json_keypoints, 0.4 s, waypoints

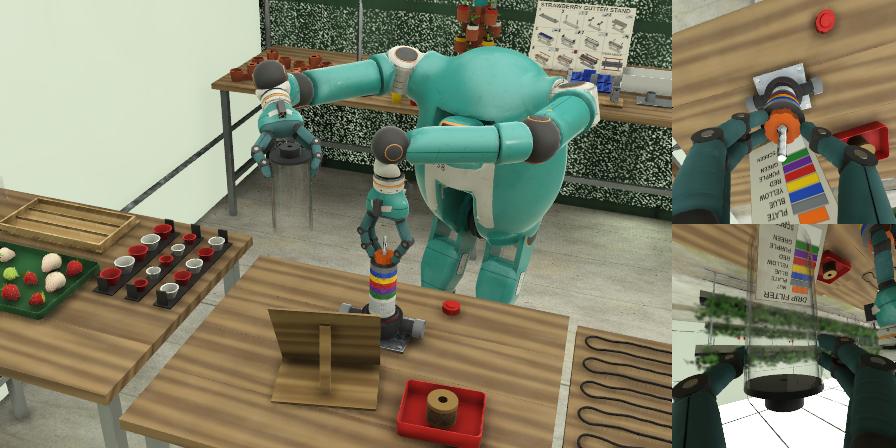R 699 -64 384, 53 68 -50, -79 61 -1, 72, tips 0 -46 146, 12 43 147, -12 43 147. L 589 88 201, 0 0 -100, 2 100 0, 34, tips 0 26 145, 12 -25 147, -12 -25 147. Base. Camera 1661 781 975, -69 -53 -49, -61 79 1
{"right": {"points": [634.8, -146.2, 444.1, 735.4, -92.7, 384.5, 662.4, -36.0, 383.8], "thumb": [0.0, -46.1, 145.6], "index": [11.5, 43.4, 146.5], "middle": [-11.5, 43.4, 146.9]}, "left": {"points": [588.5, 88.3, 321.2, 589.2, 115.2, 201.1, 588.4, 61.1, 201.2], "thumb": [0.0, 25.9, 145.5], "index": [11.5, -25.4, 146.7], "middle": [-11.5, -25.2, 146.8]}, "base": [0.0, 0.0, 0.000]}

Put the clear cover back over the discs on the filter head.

{"right": {"points": [634.6, -146.2, 444.4, 729.3, -88.1, 384.8, 668.2, -40.7, 384.1], "thumb": [0.0, -19.5, 141.5], "index": [11.5, 22.9, 144.6], "middle": [-11.5, 23.0, 144.0]}, "left": {"points": [587.8, 88.1, 321.2, 589.3, 105.6, 201.2, 586.9, 70.2, 201.3], "thumb": [0.0, 8.1, 139.7], "index": [11.5, -12.3, 143.0], "middle": [-11.5, -11.9, 143.0]}, "base": [0.0, 0.1, 0.000]}
